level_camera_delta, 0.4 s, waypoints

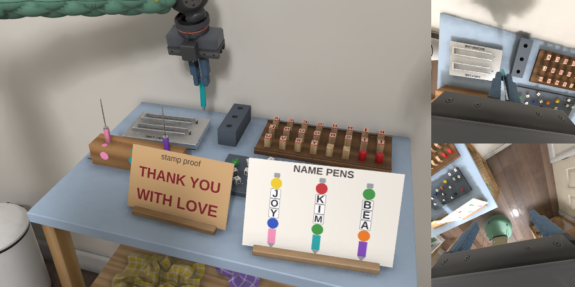R 356 225 443, 0 100 0, 85 0 -52, 110. L -45 399 891, 7 98 20, 95 -1 -32, 10. Camera 553, -2 54 84, 100 3 0

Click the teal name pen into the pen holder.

R500500500500500500500 L374498406499500500490
